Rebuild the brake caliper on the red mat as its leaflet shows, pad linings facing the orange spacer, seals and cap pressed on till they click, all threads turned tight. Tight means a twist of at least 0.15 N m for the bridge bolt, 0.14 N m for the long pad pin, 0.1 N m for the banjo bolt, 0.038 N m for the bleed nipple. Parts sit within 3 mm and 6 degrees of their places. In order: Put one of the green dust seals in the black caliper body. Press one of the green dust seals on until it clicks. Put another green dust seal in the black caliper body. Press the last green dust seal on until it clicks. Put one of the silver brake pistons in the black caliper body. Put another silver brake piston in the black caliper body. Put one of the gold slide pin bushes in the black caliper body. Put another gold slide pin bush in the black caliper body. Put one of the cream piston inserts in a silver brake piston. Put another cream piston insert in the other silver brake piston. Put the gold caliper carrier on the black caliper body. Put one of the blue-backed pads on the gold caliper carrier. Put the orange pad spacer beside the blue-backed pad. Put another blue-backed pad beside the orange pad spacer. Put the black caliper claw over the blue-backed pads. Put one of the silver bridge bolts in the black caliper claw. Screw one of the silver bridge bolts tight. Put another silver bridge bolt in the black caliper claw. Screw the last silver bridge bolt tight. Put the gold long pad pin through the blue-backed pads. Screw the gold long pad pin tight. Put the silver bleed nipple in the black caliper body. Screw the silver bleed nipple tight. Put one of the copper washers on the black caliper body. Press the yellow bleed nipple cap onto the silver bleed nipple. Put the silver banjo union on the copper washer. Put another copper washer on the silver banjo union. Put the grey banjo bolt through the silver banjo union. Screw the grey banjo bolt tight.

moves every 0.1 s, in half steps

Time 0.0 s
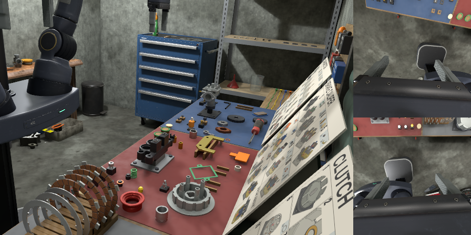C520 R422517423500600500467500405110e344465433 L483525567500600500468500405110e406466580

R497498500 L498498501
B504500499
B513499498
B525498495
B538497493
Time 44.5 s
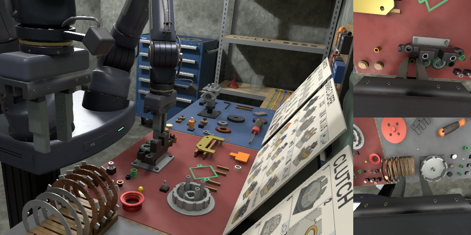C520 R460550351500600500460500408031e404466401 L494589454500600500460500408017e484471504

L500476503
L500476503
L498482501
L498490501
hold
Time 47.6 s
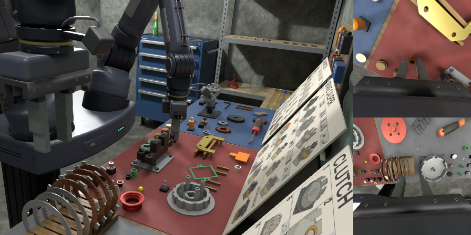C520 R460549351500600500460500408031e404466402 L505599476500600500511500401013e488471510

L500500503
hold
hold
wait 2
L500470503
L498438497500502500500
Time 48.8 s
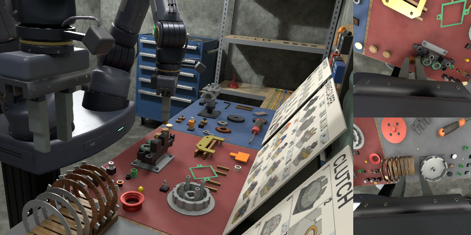C520 R460549351500600500460500408031e404466401 L496576456501600500488500401012e478466515

L440492386500540500500
L442504389498538501500
L447516403498534501500
L464536435498522501500
L484546470497510500500
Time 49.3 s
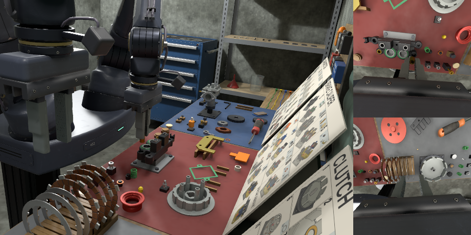C520 R460550351500600500460500408031e404466401 L483582432500600501461501408012e480472494

L495532493
L500510503
L501500504500500500500
hold
hold
hold
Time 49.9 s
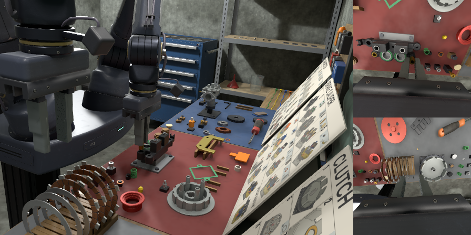C520 R460549351500600500460500408031e404466401 L484584431500600500460500408012e480474491

L498504504
L497508502
L498510501
L500510503
L500512503
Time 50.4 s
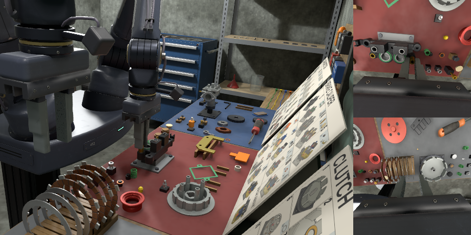C520 R460549351500600500460500408031e404466401 L483587432500600500460500408012e480475489

L500512503
L500510503
L500510503
hold
L498502501
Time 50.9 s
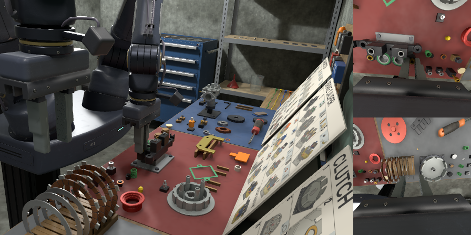C520 R460549351500600500460500408031e404466401 L483590431500600500460500408012e481476488

hold
hold
hold
L500498503500500500510
L500498503500500500505
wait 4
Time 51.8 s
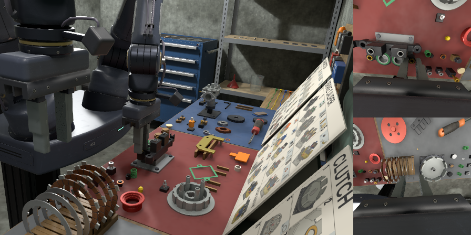C520 R460550351500600500460500408031e404466401 L483589431500600500460500408017e481476487

L500494503
L500484503
L498476501
L497474502
L498480504
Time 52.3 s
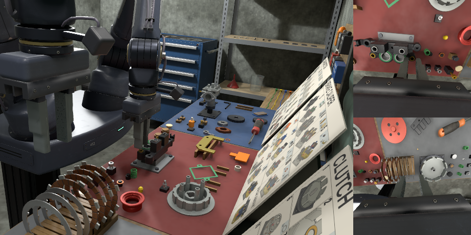C520 R460549351500600500460500408031e404466401 L483585432500600500460500408017e480474490

L500490503
hold
hold
R497508524500480500500 L506478515
R495520549500454500500 L517456535
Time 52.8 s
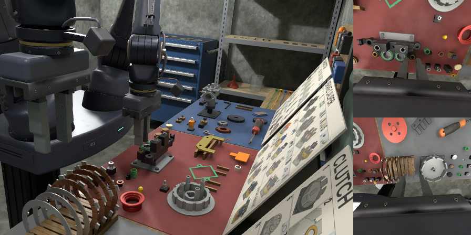C520 R460550353500600500465500406031e404466402 L484583432500600500460500408017e480473492

R493532578500428500500 L535450568
R493540595500410500500 L552458595
R490544602500402500500 L561464609
R490546602500398500500 L562464610
R492546603500400500500 L559464610
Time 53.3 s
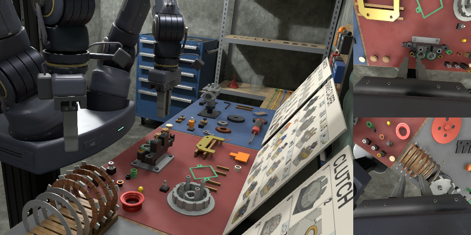C520 R458562377500600500545500411031e396465407 L497571456500600500460500408017e480466517

R492550601500402500500 L561464611
R490566587500416500500 L562464613
R492582566500436500500 L561464609
R496598539500462500500 L562462610
R499600513502486499500 L561464609
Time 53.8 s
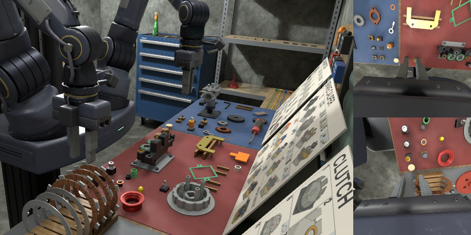C520 R456582397500600499591500459031e404466403 L514562486500600499460499408017e472464540

R498582504 L561464609
R497554502 L560464607
R497528502 L562462610
L559464605
L548470586
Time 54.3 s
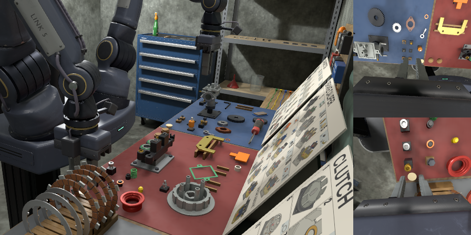C520 R456595397500600500592500460031e417469396 L530552515500600499460499408017e466465549

R499498498 L532478560
L517488532
hold
hold
hold
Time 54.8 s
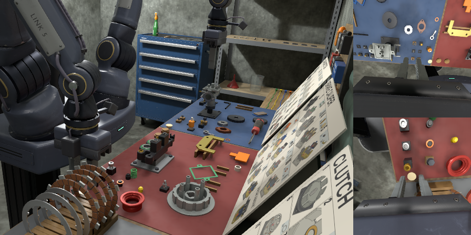C520 R456595397500600500592500460031e417469396 L535549523500600500460500408017e466465549

hold
hold
R499500498 L499498498
hold
hold
hold
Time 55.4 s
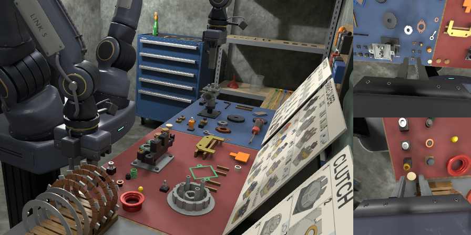C520 R456595397500600500592500460031e417469396 L535549523500600500460500408017e466465549

R494510499 L496500501499500498500
R493520497
R494524499 L498498501
R497522502
R497514502
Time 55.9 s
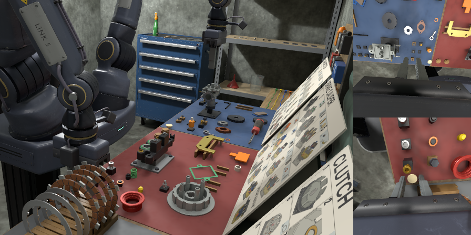C520 R456601396500600500592500460031e422471394 L535549523500600500460500408017e465465550

hold
hold
R498498501500500500483
hold
hold
hold
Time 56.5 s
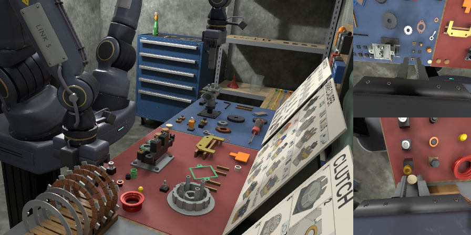C520 R456601396500600500592500460023e423471394 L535549523500600500460500408017e465465550

hold
hold
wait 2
R499476498
R501448502500502500500
R509424513499516498500
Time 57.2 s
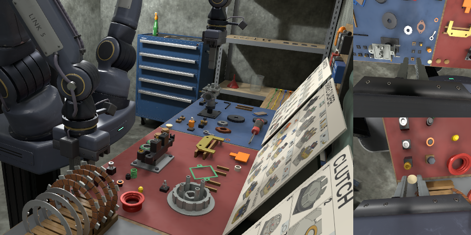C520 R456595396500600500591500459023e417469396 L535549523500600500460500408017e465465550

R521416530500532500500
R538434554500556500500
R553462575500576500500
R562480586501590502500
R563486587502594499500
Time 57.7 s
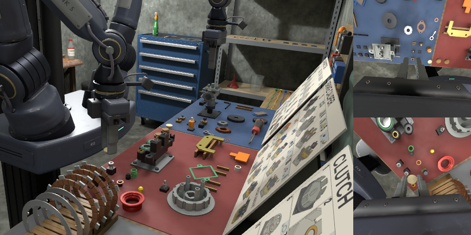C520 R467581412499600499555500417023e414466403 L535549523500600500460500408017e465465549

R565488589502596499500
R564488592502598499500
R561496587502594499500
R556510580500586497500
R538528554500560497500
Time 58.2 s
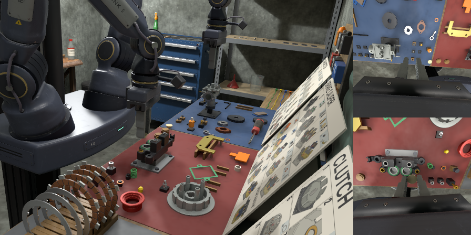C520 R485581437500600499468499405023e433466412 L535549523500600500460500408017e465465550

R518540526502530499500
R505532507
hold
hold
hold
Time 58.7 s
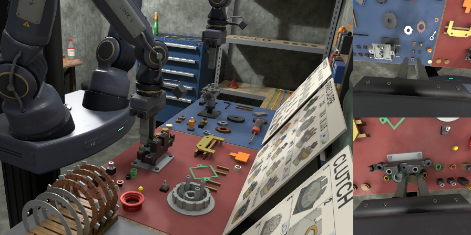C520 R487586439500600500460500408023e441468415 L535549523500600500460500408017e465465550

R497506500
R497512500
R499514498
R499512498
R497508500
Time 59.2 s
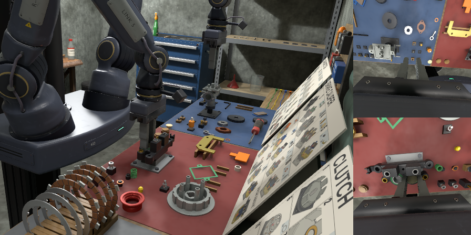C520 R487589438500600500460500408023e443469416 L535549523500600500460500408017e465465550

hold
hold
R498498501500500500510
R497498500500500500507
hold
R499500498
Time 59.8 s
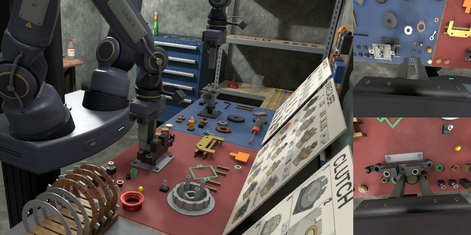C520 R486589438500600500460500408031e443469416 L535549523500600500460500408017e465465550

R500498500
R498488501
R497478500
R497474500
R497476500
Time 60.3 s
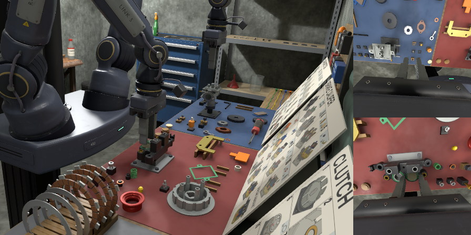C520 R487585438500600500460500408030e440468415 L535549523500600500460500408017e465465550

R497486500
hold
hold
R494478485 L482516491500500500515
R486458463 L461536483
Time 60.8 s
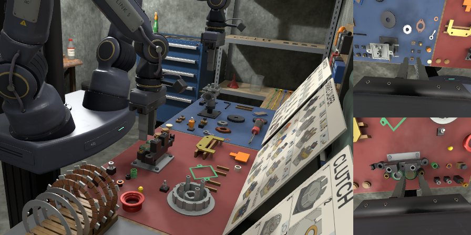C520 R486581436500600500460500408030e437467414 L533552522500600500460500408017e465465550

R474452428 L441554475
R465456398 L429568469
R462458383 L423576463
R463458380 L422578464
R463458380 L420578466
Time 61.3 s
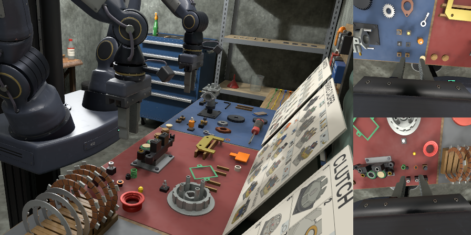C520 R477569408500600501460501408030e415465405 L514572513500600500460500408032e463465550

R462458383 L424576468
R460458379 L433586471
R460458379 L451588478
R463458380498502501500 L469574487
R463458380 L487554495
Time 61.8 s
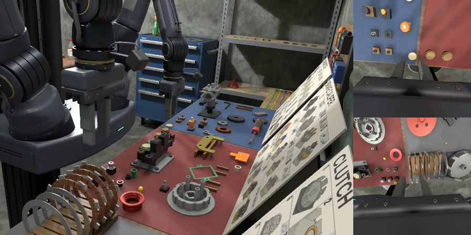C520 R467558376500600501460501409030e403465405 L501593507500600500460500408032e477466540

R462460385 L497528500
R464460389
R470466411
R477476436 L498498501
R489488466
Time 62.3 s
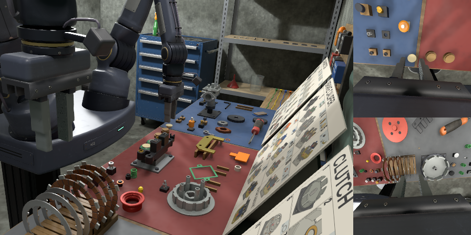C520 R460550353500600501460501409030e405466403 L501595507500600500460500408032e481467537

R496496488
hold
hold
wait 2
R500498503 L500500503
hold
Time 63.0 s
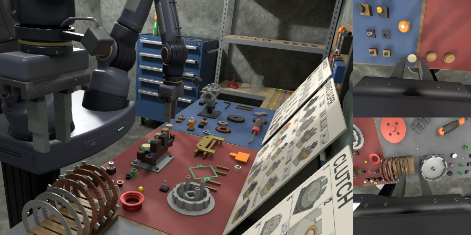C520 R460549351500600500460500409030e406466402 L501595507500600500460500408032e481467537

R498498504
hold
hold
hold
L498502501500466500500
L497504502500432500500
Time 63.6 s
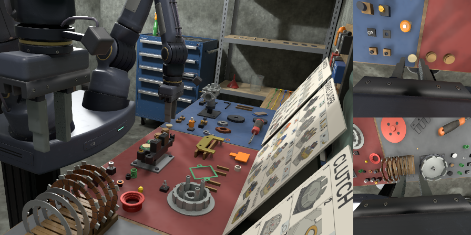C520 R460549352500600500460500409030e405466402 L501596507500600500469500405032e481467536

L497504502500410500500
R498498501 L497508502500406500500
L498518501498430501500
L498528501500462500482
L498520501500484500500
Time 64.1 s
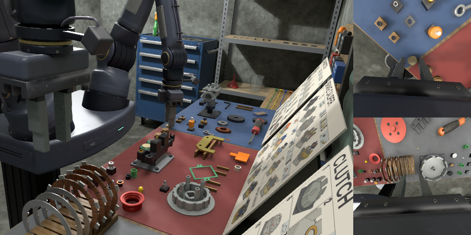C520 R460549352500600500460500409030e405466402 L501599507500600500533500406032e484467528

L498506501
hold
hold
hold
hold
hold
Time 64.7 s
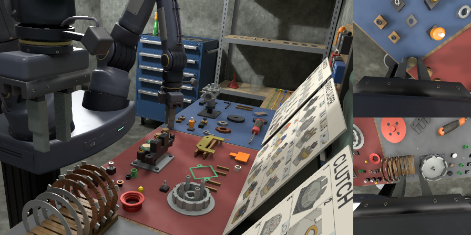C520 R460549352500600500460500409030e405466402 L500601507500600500536500407023e485468527

L498472501
L498442497
L493420476500510500500
L488414448500520500500
L484436414500532500500
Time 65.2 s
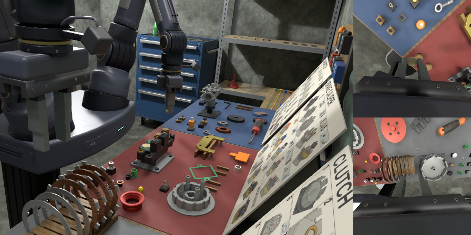C520 R460549352500600500460500409030e405466402 L499584499501600500527500404023e471464539

L480466387500542500500
L478486377500546500500
L476488375498548501500
L476488375498548501500
L476490378498546501500
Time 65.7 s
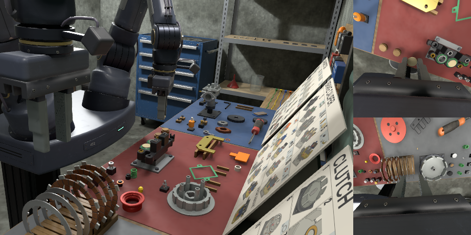C520 R460549352500600500460500409030e405466402 L494579470501600500488500401023e477465522

L475498381498544501500
L479510393500540500500
L486530431500528500500
L494544470
L498530494497502500500
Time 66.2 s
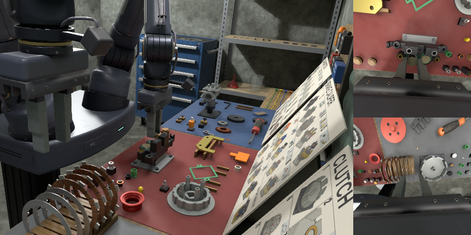C520 R460550351500600500460500409030e405466403 L490585447500600501460501408023e482470502

L500510503
L500500503
hold
L500500503
L500506503
L500512503
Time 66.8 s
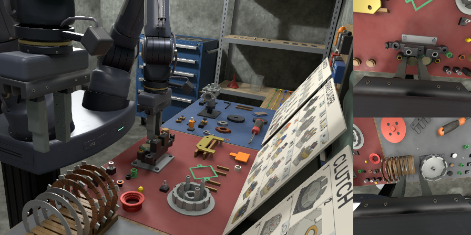C520 R460549351500600500459500409030e405466402 L490587447500600500460500408023e482471500

L500514503
L500512503
L498508504
L498502504
hold
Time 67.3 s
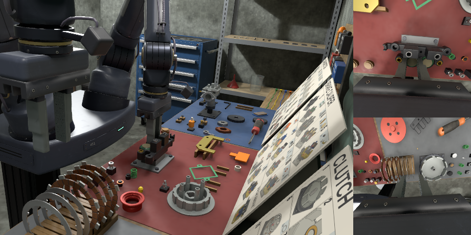C520 R460549351500600500460500409030e405466402 L490589447500600500460500408023e483472499

hold
L498500501500502500510
L498500501500502500507
L500498503
hold
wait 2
